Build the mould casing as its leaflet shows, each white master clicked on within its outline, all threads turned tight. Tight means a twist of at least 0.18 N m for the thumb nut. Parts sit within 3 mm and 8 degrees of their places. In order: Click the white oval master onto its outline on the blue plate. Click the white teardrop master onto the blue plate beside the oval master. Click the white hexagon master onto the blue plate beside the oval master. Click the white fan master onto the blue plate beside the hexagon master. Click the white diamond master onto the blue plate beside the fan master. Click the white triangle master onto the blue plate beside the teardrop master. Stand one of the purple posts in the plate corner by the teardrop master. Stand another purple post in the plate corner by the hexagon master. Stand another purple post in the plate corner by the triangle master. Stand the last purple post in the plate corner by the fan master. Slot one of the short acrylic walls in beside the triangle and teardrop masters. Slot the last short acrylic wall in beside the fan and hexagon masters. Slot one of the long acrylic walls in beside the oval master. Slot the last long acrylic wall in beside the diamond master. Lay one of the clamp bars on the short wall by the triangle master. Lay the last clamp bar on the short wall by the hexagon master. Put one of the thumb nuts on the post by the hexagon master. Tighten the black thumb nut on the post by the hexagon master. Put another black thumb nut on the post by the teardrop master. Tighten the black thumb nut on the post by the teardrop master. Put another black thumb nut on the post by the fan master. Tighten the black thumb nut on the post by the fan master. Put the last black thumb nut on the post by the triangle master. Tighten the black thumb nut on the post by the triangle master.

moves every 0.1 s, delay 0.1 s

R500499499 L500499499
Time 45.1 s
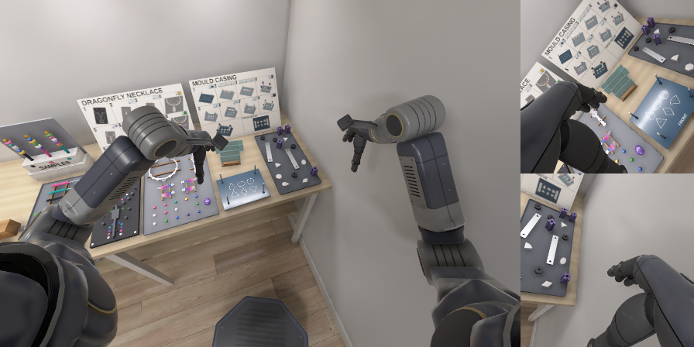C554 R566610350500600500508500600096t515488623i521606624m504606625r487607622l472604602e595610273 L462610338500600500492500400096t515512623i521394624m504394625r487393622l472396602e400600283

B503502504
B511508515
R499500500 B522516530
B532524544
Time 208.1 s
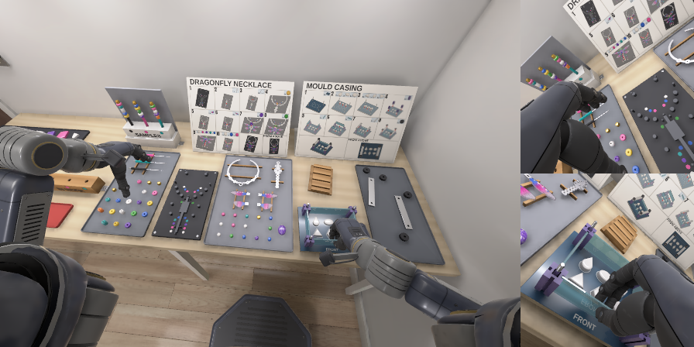C554 R558654300501600507502493600001t515539624i524554625m507554625r490543556l478542551e621594224 L417611328500600499492499400096t515512623i521394624m504394625r487393622l472396602e391607246

Rt500496500i500503500m500503500
Rt500496500i500504500m500504500
R500500499t500497500i500504500m500504500r500499501l500499501
Rt500499500r500499502
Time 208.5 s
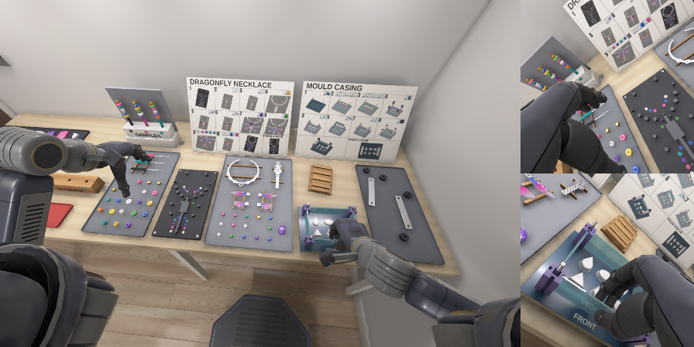C554 R558654300501600506502494600007t515535624i524557625m507557625r490543556l478542551e621594224 L417611328500600499492499400096t515512623i521394624m504394625r487393622l472396602e391607246

R500497499r500498506l501498505
R500485499r500499504l501499504
R500472499r500499507l501499506
R501466499r500499505
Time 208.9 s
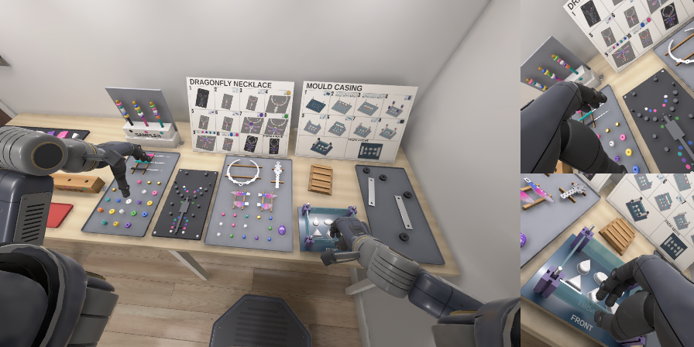C554 R558649300501600507502493600011t515534624i524560625m507560625r490541561l479540555e621593224 L417611328500600499492499400096t515512623i521394624m504394625r487393622l472396602e391607246

R500468499r500498503l500499504
R500480499r500500502
Rr500500501
hold
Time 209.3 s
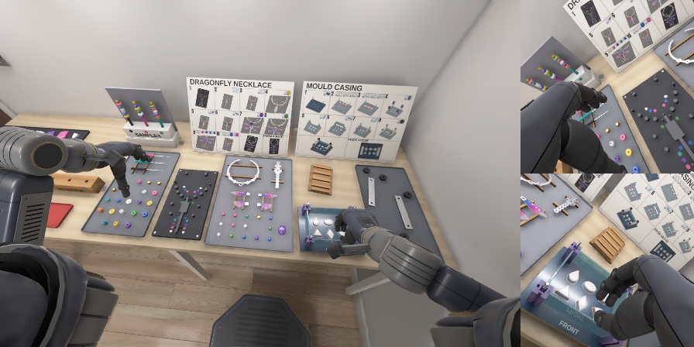C554 R558639300501600507502493600011t515534624i524560625m507560625r490540565l479539560e623589226 L417611328500600499492499400096t515512623i521394624m504394625r487393622l472396602e391607246

R500500499
hold
Rt500495501i499507502m499497498
Rt500481503i499522504m498487486
Rt500466501i495535501m499483467
Rt500461498i492536496m501489459
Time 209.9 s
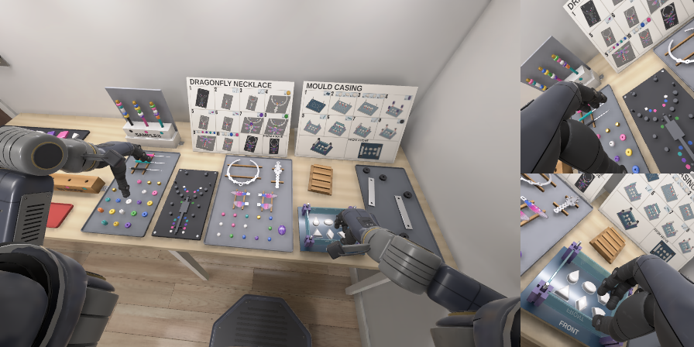C554 R558639300501600507502493600019t515528626i524569628m505555621r490540566l479539560e623589226 L417611328500600499492499400096t515512623i521394624m504394625r487393622l472396602e391607246

Rt500471496i493524495m501498466
Rm501501482
Ri498504499
hold
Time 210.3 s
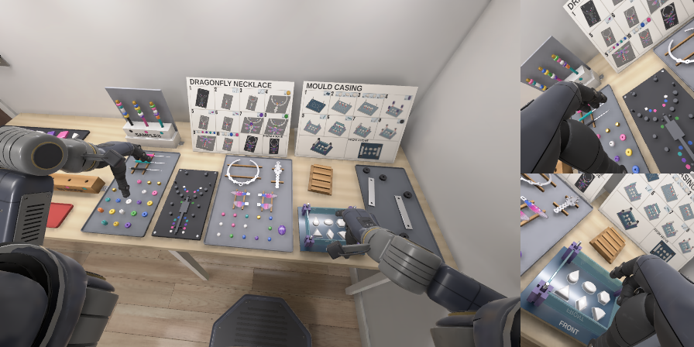C554 R558639300501600507502493600071t515489623i516605624m506544576r490540566l479539560e623589226 L417611328500600499492499400096t515512623i521394624m504394625r487393622l472396602e391607246

Rm500500499
Re494511492
Re486523482
Re481529479
Re478529480
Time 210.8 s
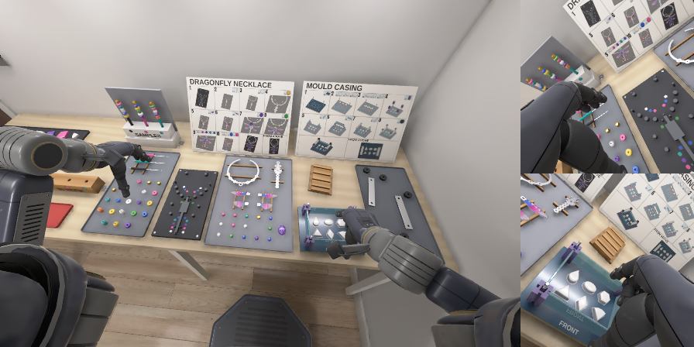C554 R558639300501600506502494600071t515488623i515604624m506544574r490540566l479539560e620593222 L417611328500600499492499400096t515512623i521394624m504394625r487393622l472396602e391607246

Re476528481
R502500502500498500500t500509501i500496501e481519485
R513505513500490499500t500515501i500488501e511484500
R525509525501481498500t500515498i500488501e536449516
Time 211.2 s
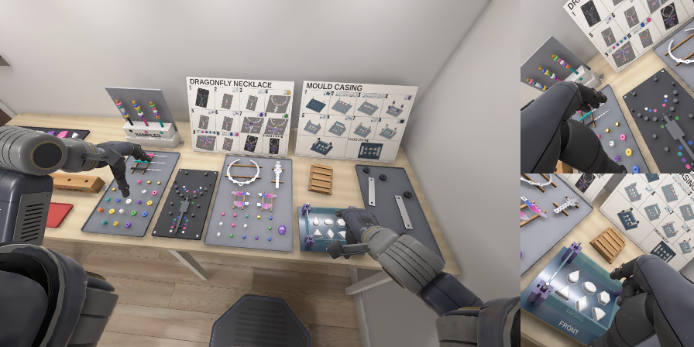C554 R558639300501600506501494600071t515488623i515604624m506544574r490540566l479539560e611604214 L417610328500600500492500400096t515512623i521394624m504394625r487393622l472396602e391607246

R534512535501474497500t500512493i500492499e539438524
R537512539502471497500t501513485i500492490e532434532
R532508534503476498500t501511485i500489484
R525505525503483499500t501512489i501490483
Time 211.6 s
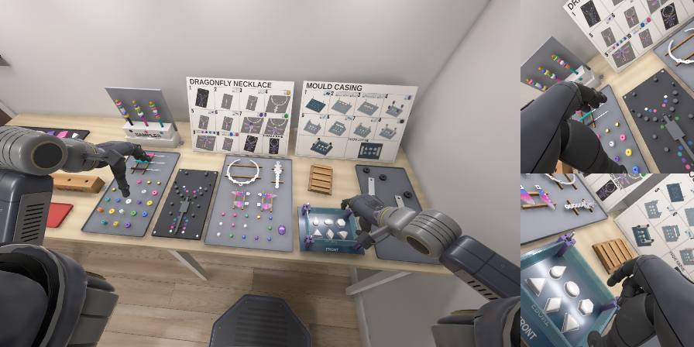C554 R569643312503600507470494595045t515507620i515590625m506544574r490540566l479539560e626580225 L417610328500600499492500400096t515512623i521394624m504394625r487393622l472396602e391607246

R520505520503486499500t501510495i501491490e506465527
R520506520503487498500t500505498i500499500e501493517
R521508521503486498500t500505499i500498499m500500499r500500499l500500499e498522505
R523510524503483499500t500499500i500497499m499500500r499500500l501500500e493547501
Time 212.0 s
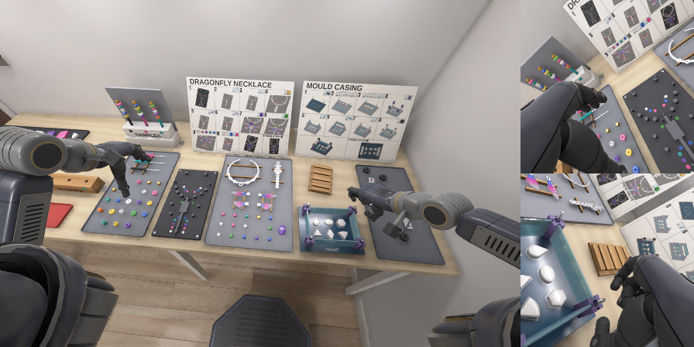C554 R581647325503599511444492582023t516522606i516576608m506544574r490540566l479539560e629565237 L417610328500600499492500400096t515512623i521394624m504394625r487393622l472396602e391607246

R525511526502480499500t501501500i501498498m499500500e487558508
R526512527502479498500i501495500m500500501r500500501e485549519
R528515528503478498500t500498500i500498500m501500500e486531533
R529516530503477498500t500498500i500499500e486517545
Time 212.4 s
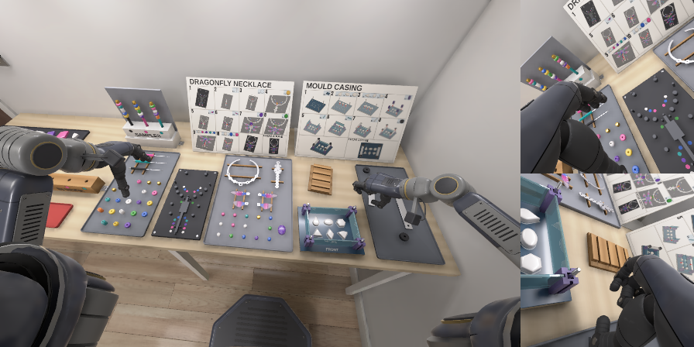C554 R591652337500599515423491563021t517523606i517573607m506544574r490540566l479539560e624587241 L417610328500600500492500400096t515512623i521394624m504394625r487393622l472396602e390607246

R527515527503479499500t499500500i500499500e486507549
R523513523503483499500t500503499i500497499m500500499r500500498l500501499e485501547
R521511520503485499500t500501500i500499500m499500500r500500499l500501500e482498547
R513507512502490499500t500502500i500498500l500500499
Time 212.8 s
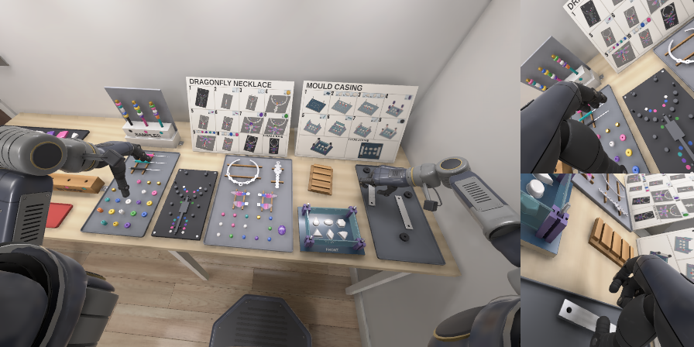C554 R602659349495598518407489536020t516523606i517571607m507544574r490540566l479539560e618591260 L417610328500600499492499400096t515512623i521394624m504394625r487393622l472396602e391607245

Rt500500501i500500501m500500501r500500501l500500501
R502499499t500501500i500498500m501500500l500499500
Ri500501500
hold
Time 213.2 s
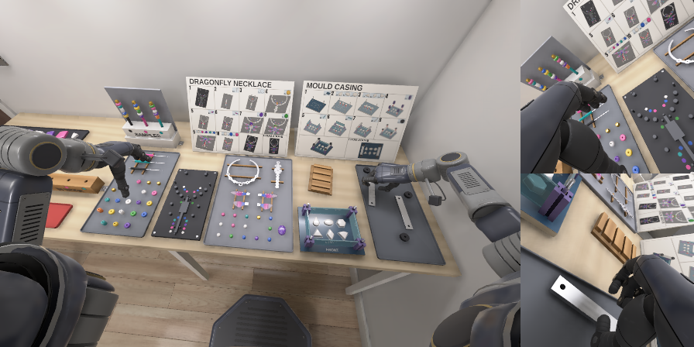C554 R605660352494598520404489527018t517524606i517569608m506544574r490540566l479539560e614590269 L417610328500600499492499400096t515512623i521394624m504394625r487393622l472396602e391607245

Ri500501500
R500501499t500499500m499500500
R500506498
R499512497
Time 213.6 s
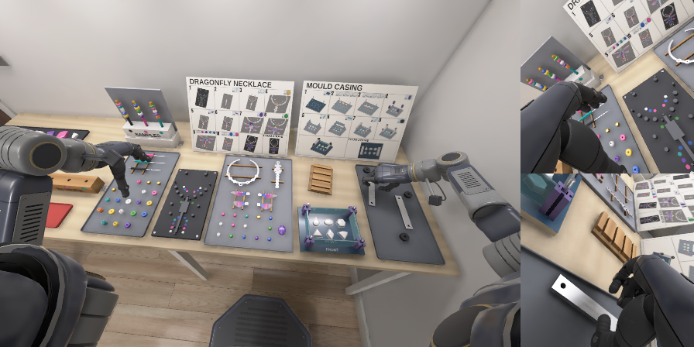C554 R605660352495598520404489527018t517524606i517570608m507544574r490540566l479539559e614591269 L417610328500600499492499400096t515512623i521394624m504394625r487393622l472396602e391607245

R499514497
R500513498
R500508499
hold
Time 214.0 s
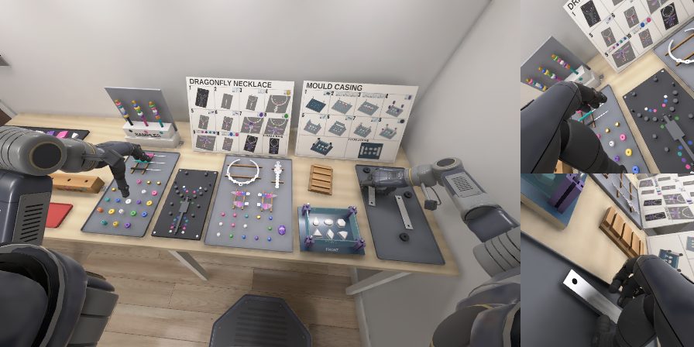C554 R605666352494598519404489527018t516524606i517570608m506543574r490540566l479539559e612593270 L417610328500600499492500400096t515512623i521394624m504394625r487393622l472396602e391607246

hold
Rt501504500i501495500
hold
Ri500495500
Rt500503500i500495500
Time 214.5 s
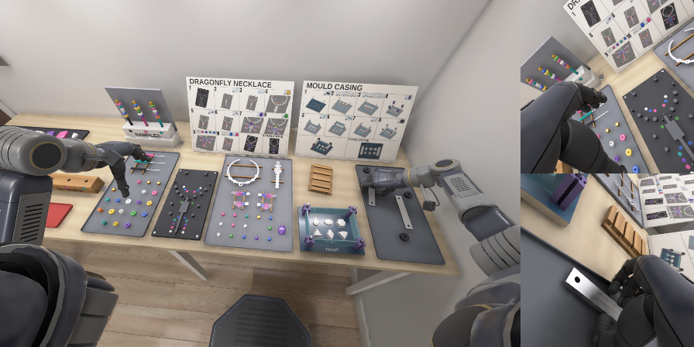C554 R605667352495598519404489527014t517526606i518567608m506543574r490540566l479539559e612594270 L417610328500600499492499400096t515512623i521394624m504394625r487393622l472396602e391607245

Ri500495500
Rt500502500i501495500
Rt500499500i500499499
Rt500502499i500497498m500500499r500500499l500501499
Rt500505498i501495497m500500497r500500497l501501498
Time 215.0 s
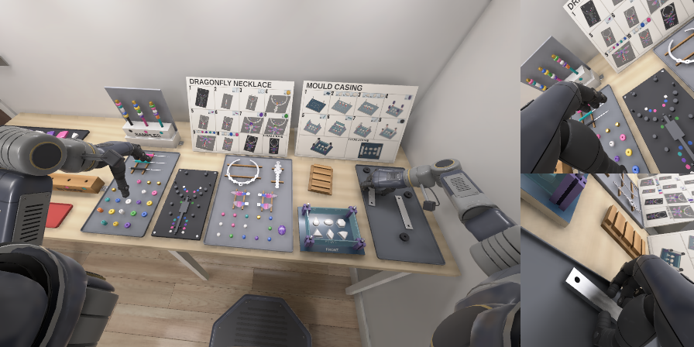C554 R605667352495598519404489527010t517528606i518562608m506543574r490540566l479539559e612594270 L417610328500600499492499400096t515512623i521394624m504394625r487393622l472396602e391607245

Rt500506498i501494497l501501497
Rm500500497r500500497
R499500499t500506497i501492497m500500497r500500497l500500498
Rm500500497r500500497l500500498
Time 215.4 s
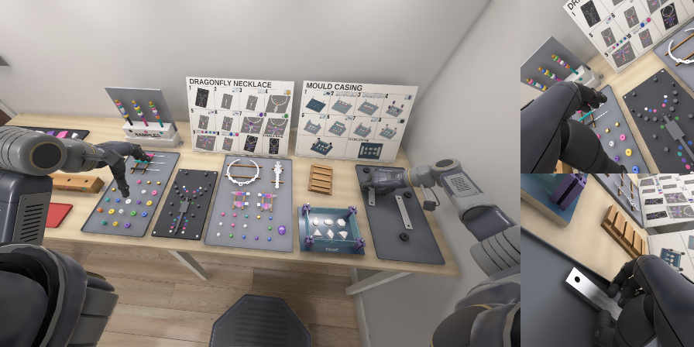C554 R605667352495598519404489527009t517529606i518563608m506543570r490540563l479540556e612593270 L417610328500600499492500400096t515512623i521394624m504394625r487393622l472396602e391607246

Rt501506497m500500497r500500497l500500498
hold
R497496498m501500497r500501497l500501498
R492486495
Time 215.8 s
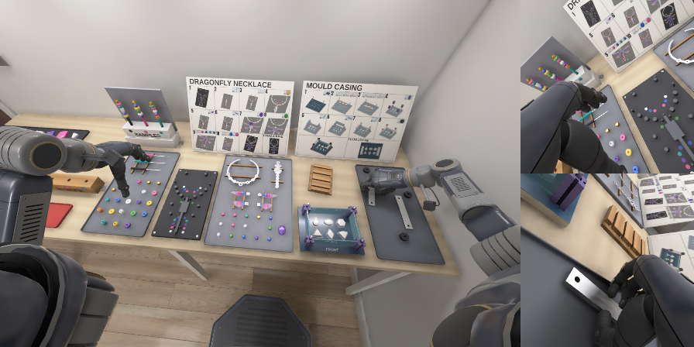C554 R605667352495598519404489527009t518530607i518563608m506543567r490540559l479540554e612593270 L417610328500600499492499400096t515512623i521394624m504394625r487393622l472396602e391607246

R486474492500499500500m500500497l500501498e514490482
R477465487500497500500m500501498r500501498l500501498
R469464481500496500500
R464466479500497500500
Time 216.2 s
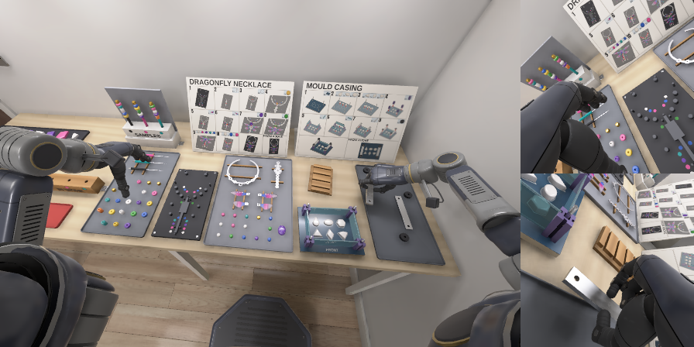C554 R597655347495598519404490524009t518530607i518562608m507544564r490541557l478541552e617590262 L417610328500600499492499400096t515512623i521394624m504394625r487393622l472396602e391607245

R460471478499496500500m500501499r499502499e511488481
R457479477499495500500e508490486
R454488475500495500500e505496487
R451494473500495500500e502500490
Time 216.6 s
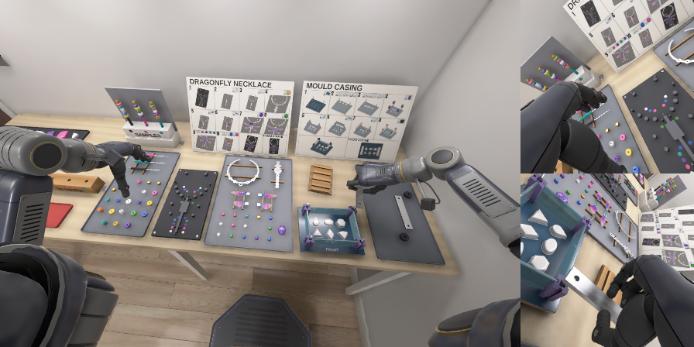C554 R580645338494598518402491519009t518530607i518562608m507545563r490543556l478542551e623586253 L417610328500600499492499400096t515512623i521394624m504394625r487393622l472396602e391607246

R449498471500494500500e501501494
R450499471500494500500e500501498
R452500473500495500500e500499502
R452500474500495500500
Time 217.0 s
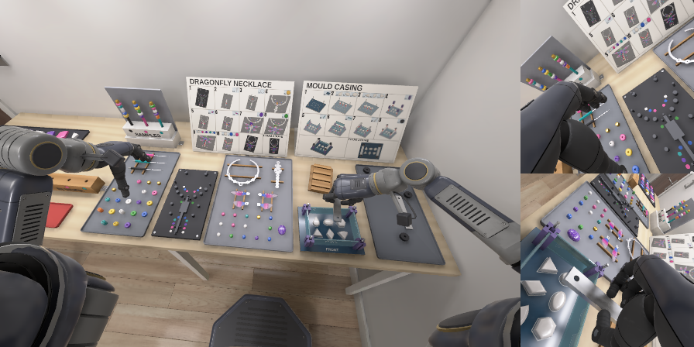C554 R560644327494598518401492511009t518530607i518562608m507545563r490543556l478542551e624586250 L417610328500600499492499400096t515512623i521394624m504394625r487393622l472396602e391607246

R456501475500495500500
R464503479500496500500
R475504485500497500500
R488502492
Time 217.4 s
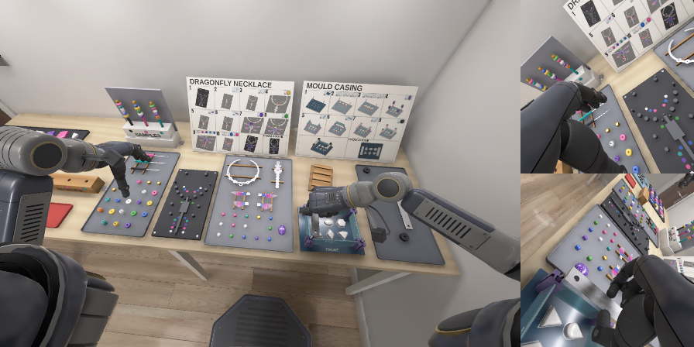C554 R540645316493598517400493504009t518530607i518562608m507545563r490543556l478542551e623586253 L417610328500600499492499400096t515512623i521394624m504394625r487393622l472396602e391607246

hold
hold
hold
hold
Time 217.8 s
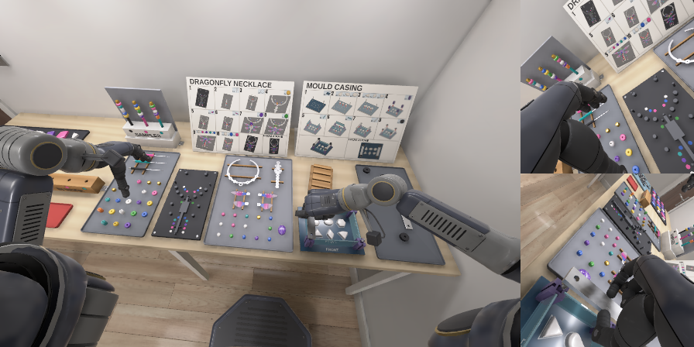C554 R539646315493598517400492503009t518530607i518562608m507545563r490543556l478542551e622587254 L417610328500600499492499400096t515512623i521394624m504394625r487393622l472396602e391607246

R501500500501498502500
R501501500501497503500t499506496
R501502499502498502500e500502497
R501503499502499501500
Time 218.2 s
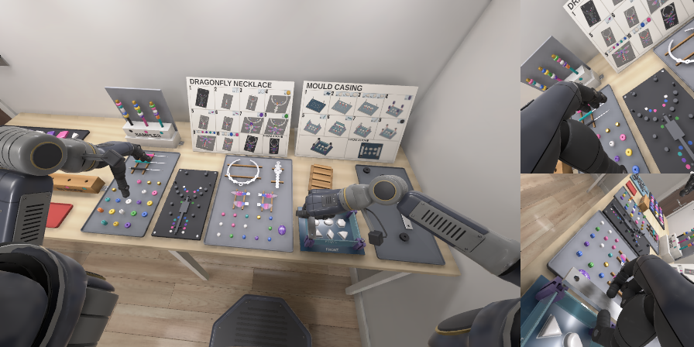C554 R539646315490598518401490501009t518530607i518563608m507545563r490543556l478542551e622588253 L417610328500600499492499400096t515512623i521394624m504394625r487393622l472396602e391607246

R500503499
R500503499501499500500
R500503499
R500503499
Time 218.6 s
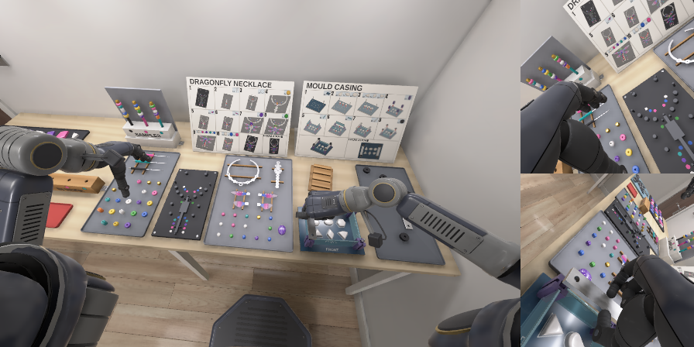C554 R539648315489597520401489499009t518530607i518563608m507545563r490543556l478542551e622589252 L417610328500600499492499400096t515512623i521394624m504394625r487393622l472396602e391607246

R500502499
R500502499
R501502500499500500500
R501501500499501500500
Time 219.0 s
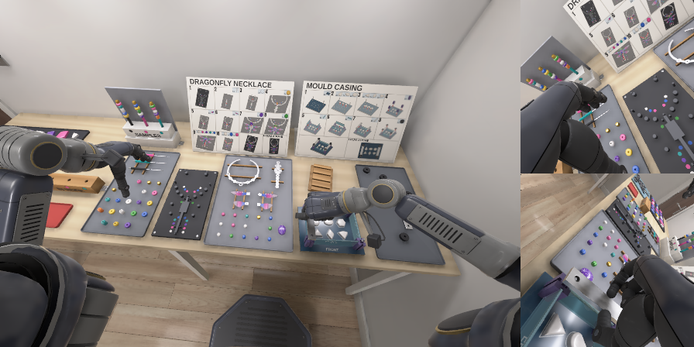C554 R539649315489597520401489499009t518530607i518563608m507545563r490543556l478542551e621590252 L417610328500600499492500400096t515512623i521394624m504394625r487393622l472396602e391607246

hold
R501500499500502500500
R501500499499501500500
R500500500498500500500
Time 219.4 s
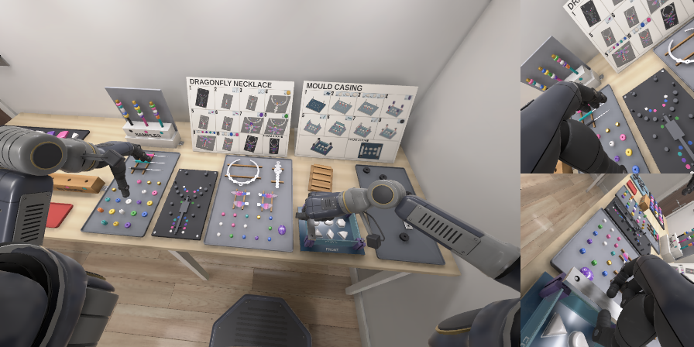C554 R539649315490598519401489501009t518530607i518563608m507545563r490543556l478542551e622590252 L417610328500600499492500400096t515512623i521394624m504394625r487393622l472396602e391607246

R500501500498499500500
R500501500498499500500
hold
hold
